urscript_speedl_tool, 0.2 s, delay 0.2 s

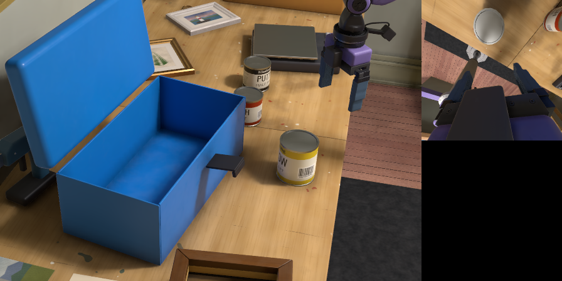R 294 764 1284, -1 100 2, -48 -3 88, 94. Camera 1864, 1 57 82, 100 -2 0

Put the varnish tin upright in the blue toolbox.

speedl(in_tool([0.029, 0.189, 0.060, -0.10, 0.31, 0.62]), a=5)
rq_move(0)
